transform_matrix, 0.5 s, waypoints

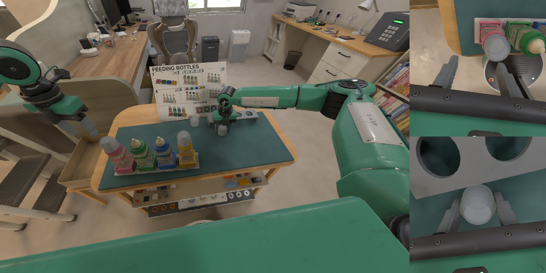R 618 -185 738, 1 0 -100, -6 -100 0, 52. L 476 324 962, 0 0 -100, -22 -98 0, 61. Base. Camera 131 -12 1284, 64 -10 -76, -15 -99 0
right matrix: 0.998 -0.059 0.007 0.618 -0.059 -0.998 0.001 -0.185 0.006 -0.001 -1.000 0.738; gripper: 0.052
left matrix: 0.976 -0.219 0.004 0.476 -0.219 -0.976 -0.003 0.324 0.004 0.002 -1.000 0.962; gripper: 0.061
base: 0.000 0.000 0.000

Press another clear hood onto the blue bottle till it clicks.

right matrix: 0.998 -0.060 0.012 0.608 -0.060 -0.998 0.001 -0.167 0.012 -0.002 -1.000 0.790; gripper: 0.040
left matrix: 0.976 -0.218 -0.014 0.476 -0.218 -0.976 -0.001 0.368 -0.013 0.004 -1.000 0.937
